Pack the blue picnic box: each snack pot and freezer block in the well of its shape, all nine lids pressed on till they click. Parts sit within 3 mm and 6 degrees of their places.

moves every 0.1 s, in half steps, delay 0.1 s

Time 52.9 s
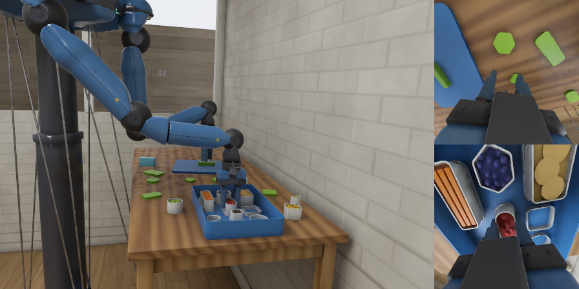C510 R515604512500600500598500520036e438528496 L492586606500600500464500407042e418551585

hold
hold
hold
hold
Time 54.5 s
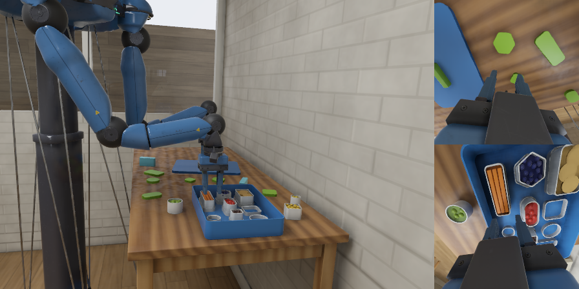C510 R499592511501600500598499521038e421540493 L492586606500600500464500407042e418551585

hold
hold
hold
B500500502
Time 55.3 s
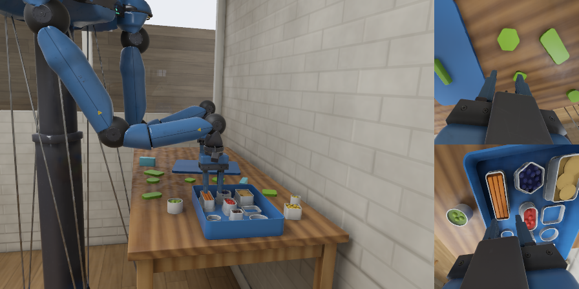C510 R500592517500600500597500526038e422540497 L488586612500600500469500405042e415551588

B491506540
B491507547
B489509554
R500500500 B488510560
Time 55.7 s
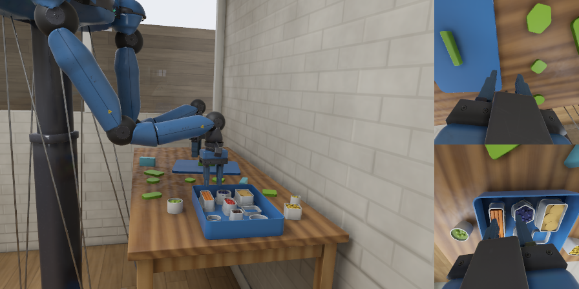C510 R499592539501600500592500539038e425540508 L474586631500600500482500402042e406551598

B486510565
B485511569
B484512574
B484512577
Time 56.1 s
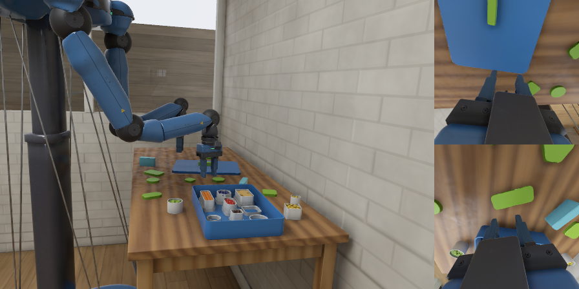C510 R492592571500600500582500557038e427540525 L448586656500600500504500400042e389551608

B484512580
B483512581
B483512581
B483512581
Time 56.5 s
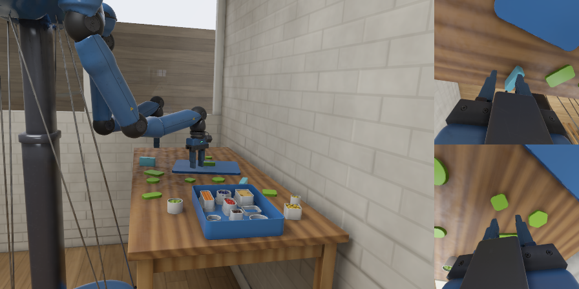C510 R476592605500600500565500576038e424540544 L413586677500600500528500404042e367551616

B483513581
B483513578
B485512575
B486511571
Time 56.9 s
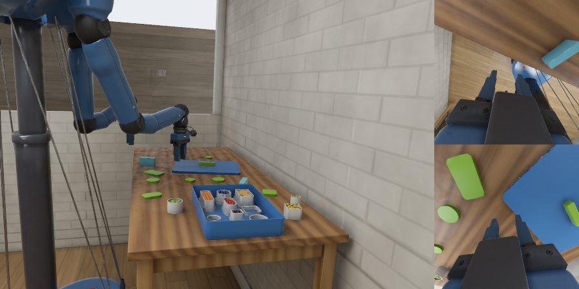C510 R453592634501600500545500589038e417540563 L374586689500600500550500413042e344551618

B486510567
B487509561
B489509555
B490508549
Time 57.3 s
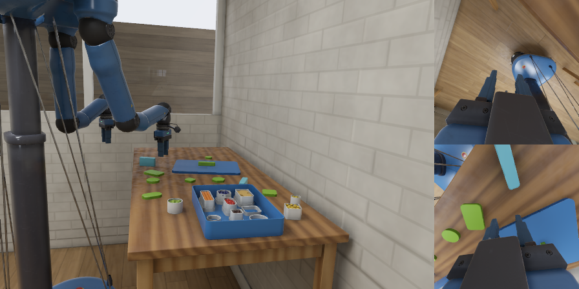C510 R430592652501600500527500596038e408540575 L342586691500600500566500425042e326551616

B491507542
B493506535
B495505527
B496503518
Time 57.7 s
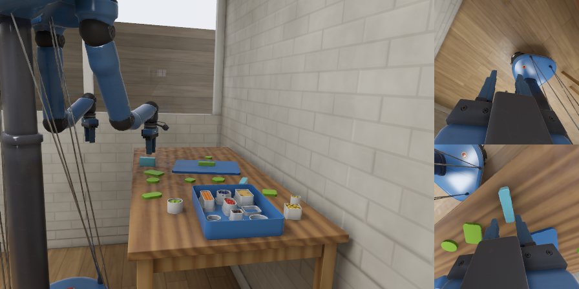C510 R415592661501600500517500599038e402540582 L324586689500600500574500432042e316551613

B498501510
hold
hold
hold
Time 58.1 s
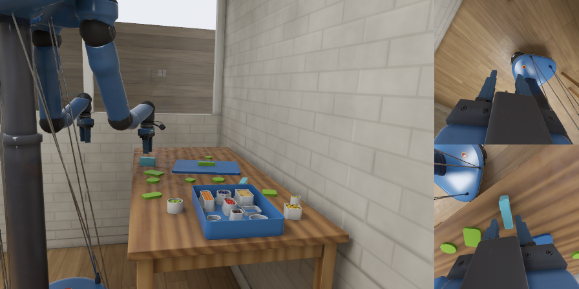C510 R413592662500600500515500599038e401540583 L321586689500600500575500434042e314551613

hold
hold
R497526501
R497552501
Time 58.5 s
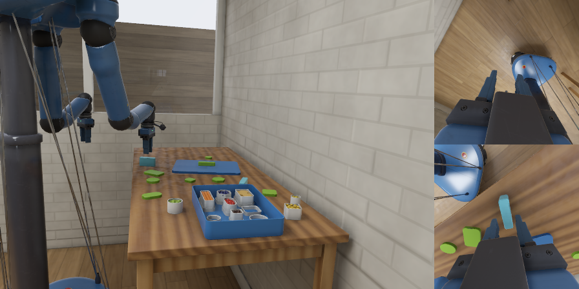C510 R413595662500600500515500599038e401540583 L321586689500600500575500434042e314551613

R498552499
R500536500
R500520500
hold
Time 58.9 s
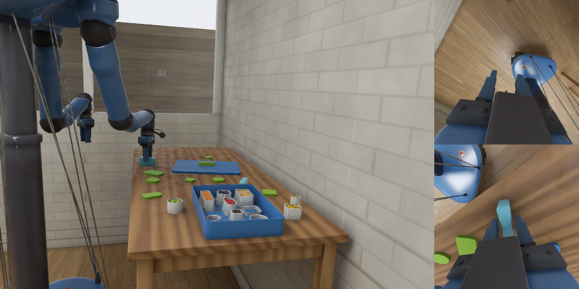C510 R413603662500600500515500599038e401540583 L321586689500600500575500434042e314551613

hold
R500498500500502500462
hold
hold
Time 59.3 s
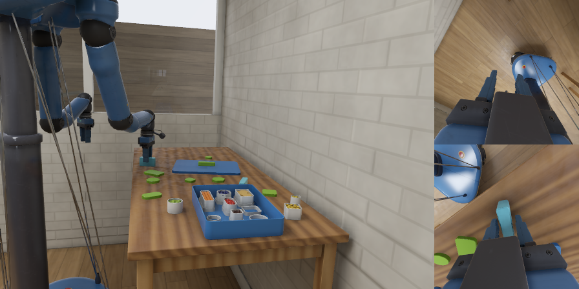C510 R412603662500600500516500599037e401540583 L321586689500600500575500434042e314551613

hold
hold
hold
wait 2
R502472496
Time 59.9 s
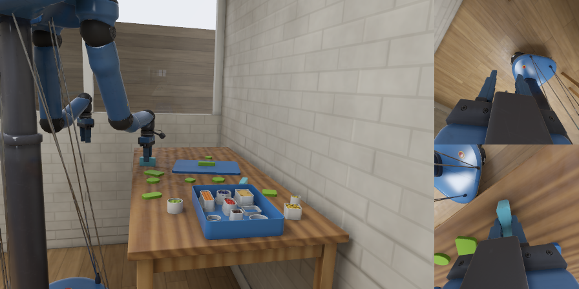C510 R413603662500600500516500599023e401540583 L321586689500600500575500434042e314551613

R505444489500504500500
R518428469500514500500
R532430444497524501500
R540448424497530501500
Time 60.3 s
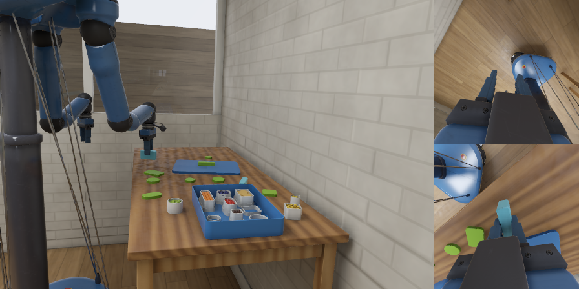C510 R416589656500600501526499597023e402542577 L321586689500600500575500434042e314551613

R547470414498536499500
R550486408498538499500
R551494409498538499500
R551500409498540499500
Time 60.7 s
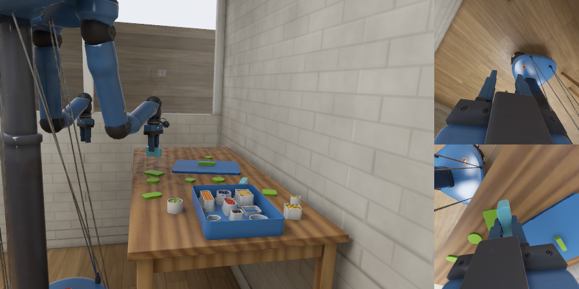C510 R427585636500600500551500586023e403547563 L321586689500600500575500434042e314551613

R550502408500540500500
R550500408500538500500
R550500408498538499500
R550500408498540499500
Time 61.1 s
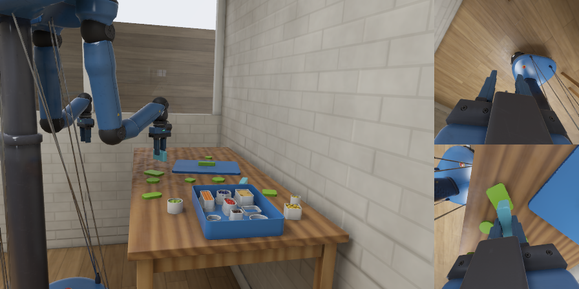C510 R438585616500600500574500567023e401550550 L321586689500600500575500434042e314551613

R551500409498540499500
R551502409498538499500
R550502408498538499500
R548500407498540499500
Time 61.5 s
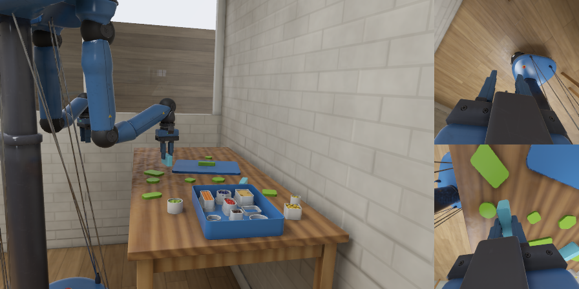C510 R450585597500600500590500543023e397551542 L321586689500600500575500434042e314551613

R548500407498540499500
R548500407498538499500
R548500407498538499500
R550500408498538499500
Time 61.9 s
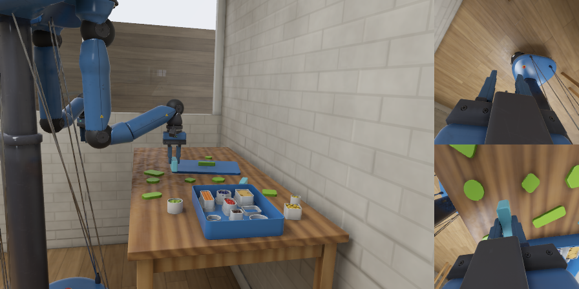C510 R460585577500600500599500515023e394551539 L321586689500600500575500434042e314551613

R548500407498540499500
R548500407498540499500
R548500407498538499500
R549500406498538499500
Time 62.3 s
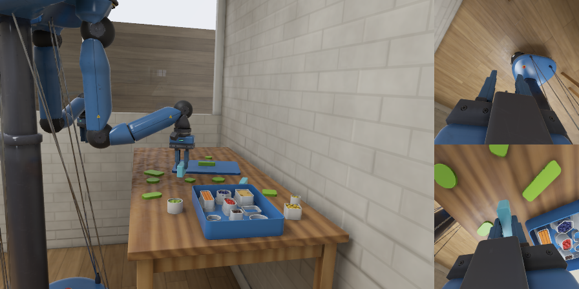C510 R470585556500600500599500485023e396551540 L321586689500600500575500434042e314551613

R547500405498538499500
R546500407498540499500
R546500407500540500500
R547500405500538500500
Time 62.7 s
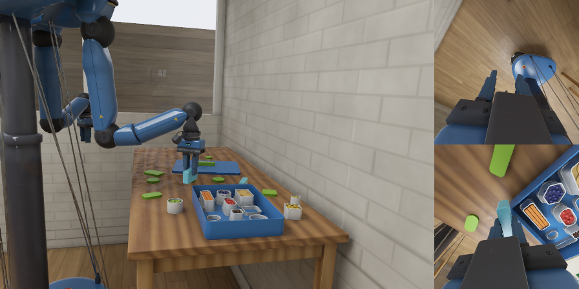C510 R480585536500600500590500457023e404550540 L321586689500600500575500434042e314551613

R547500405498538499500
R545500404498538499500
R545498404498540499500
R546498407498540499500
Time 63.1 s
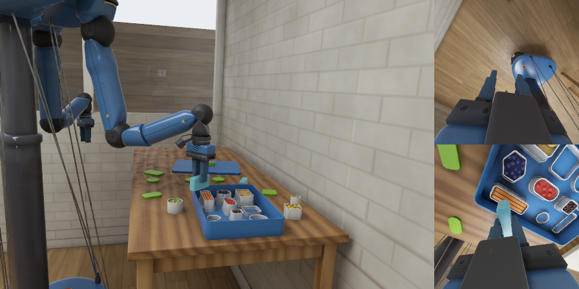C510 R490585515500600500574500433023e416548535 L321586689500600500575500434042e314551613

R546498407498538499500
R545498404498538499500
R545498404500540500500
R544500406500538500500
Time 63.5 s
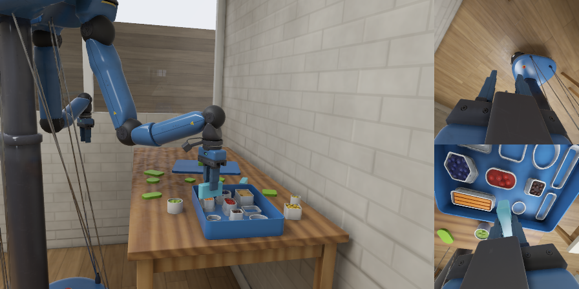C510 R500585495500600500551500414023e429543526 L321586689500600500575500434042e314551613

R543500409498536499500
R539502417498534499500
R535502426498530499500
R527504444498524499500
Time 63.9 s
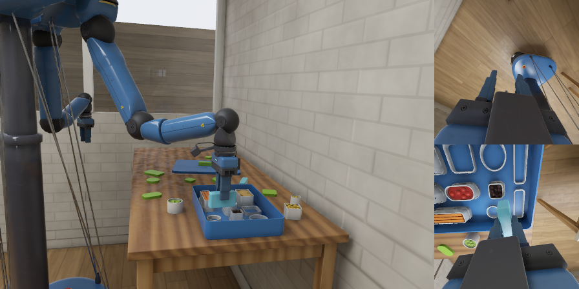C510 R509585477499600500527500404023e440535515 L321586689500600500575500434042e314551613

R518506464498516499500
R509506484
R502506495
R500504500
